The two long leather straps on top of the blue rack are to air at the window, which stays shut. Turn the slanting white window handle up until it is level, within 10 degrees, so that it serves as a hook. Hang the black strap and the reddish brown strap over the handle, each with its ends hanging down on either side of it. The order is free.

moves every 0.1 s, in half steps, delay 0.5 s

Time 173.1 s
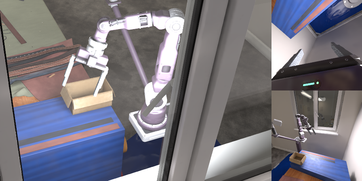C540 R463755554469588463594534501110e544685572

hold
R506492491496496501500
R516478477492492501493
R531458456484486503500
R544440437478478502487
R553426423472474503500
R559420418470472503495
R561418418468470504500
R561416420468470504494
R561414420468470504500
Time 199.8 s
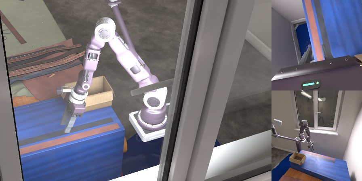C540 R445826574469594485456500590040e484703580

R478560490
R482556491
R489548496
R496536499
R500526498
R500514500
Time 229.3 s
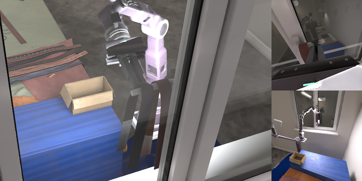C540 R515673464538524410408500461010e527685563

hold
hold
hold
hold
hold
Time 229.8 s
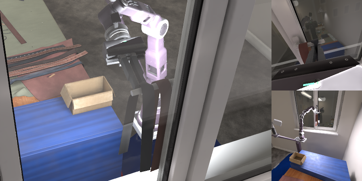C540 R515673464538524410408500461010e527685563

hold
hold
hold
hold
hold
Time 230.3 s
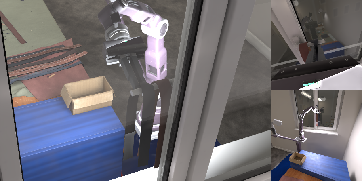C540 R515673464538524410408500461010e527685563

hold
hold
hold
hold
hold
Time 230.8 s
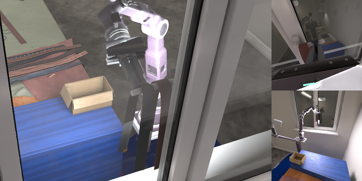C540 R515673464538524410408500461010e527685563

hold
hold
hold
hold
hold
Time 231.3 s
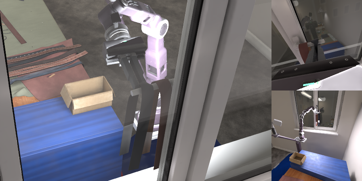C540 R515673464538524410408500461010e527685563

hold
hold
hold
hold
hold
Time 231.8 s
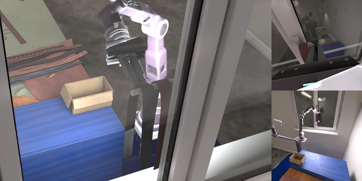C540 R515673464538524410408500461010e527685563

hold
hold
hold
hold
hold
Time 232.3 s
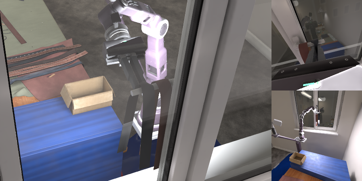C540 R515673464538524410408500461010e527685563

hold
R500500500500500500526
hold
hold
hold
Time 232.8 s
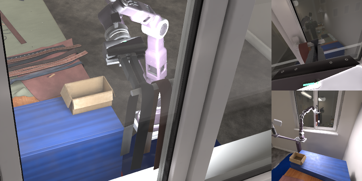C540 R515673464538524410408500461010e527685563

hold
hold
R496500511500500500503
R489500528
R474508547502504502507
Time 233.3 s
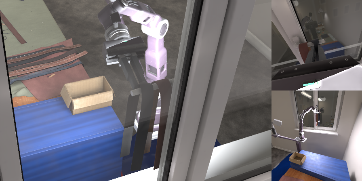C540 R515673464538524410408500461023e527685563

R457524565507512503500
R441542569511520502508
R435558566515528503500
R435562558517530505505
R446556548515528505500
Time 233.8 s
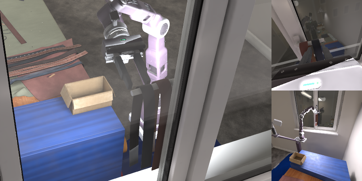C540 R513673468537524410408500462046e528685564

R460542536513520504500
R475526521509512503500
R488512510
R496504503502502500500
hold
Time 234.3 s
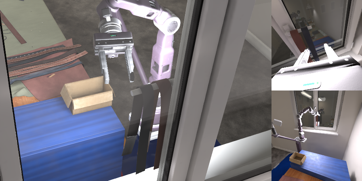C540 R499684483519533407402500480059e537684570

hold
hold
hold
hold
hold
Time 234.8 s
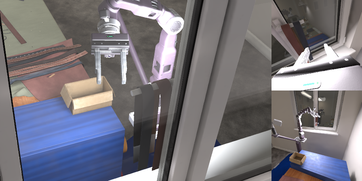C540 R495689487511537408401500488059e540684571

hold
hold
hold
hold
hold
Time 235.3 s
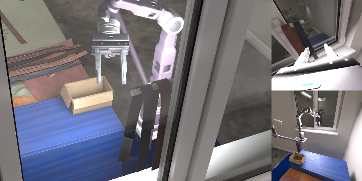C540 R495689487511538408401500488059e540684571

hold
hold
hold
hold
hold
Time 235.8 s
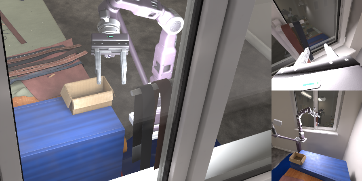C540 R495689487511538408401500488059e540684571

hold
hold
hold
hold
hold
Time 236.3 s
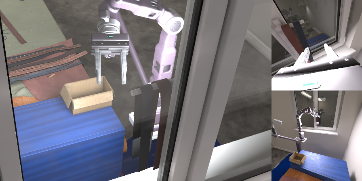C540 R495689487511538408401500488059e540684571

hold
hold
hold
hold
hold
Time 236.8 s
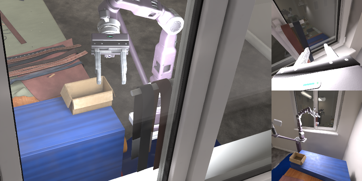C540 R495689487511538408401500488059e540684571

done
